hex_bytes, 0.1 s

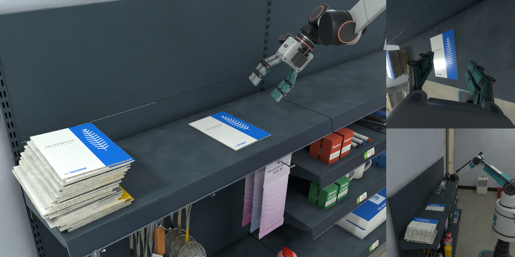R 224 439 1125, -62 78 -9, 76 62 20, 87. Camera 555, 0 46 89, 100 0 0

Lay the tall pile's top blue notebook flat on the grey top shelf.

7C87E87787CE7E6840402
